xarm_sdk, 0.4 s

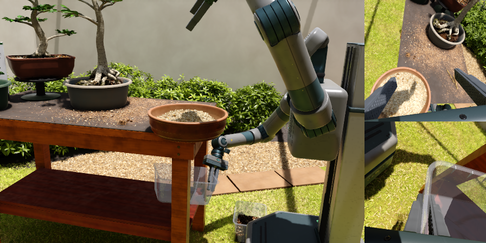R 470 -109 419, 5 67 -74, 84 38 40, 12. L 533 165 1243, 61 -29 -74, 10 -90 43, 128. Camera 276 1392 1203, 22 -94 -27, -97 -23 2
right.set_servo_cartesian([470.4, -109.3, 418.7, 152.0, -32.6, 130.3])
right.set_gripper_position(76)
left.set_servo_cartesian([533.1, 164.8, 1243.2, 149.5, -31.1, 23.1])
left.set_gripper_position(850)

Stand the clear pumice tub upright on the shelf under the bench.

right.set_servo_cartesian([556.5, -50.2, 403.3, 153.2, -32.6, 117.9])
right.set_gripper_position(0)
left.set_servo_cartesian([533.1, 165.0, 1243.0, 149.4, -31.1, 23.1])
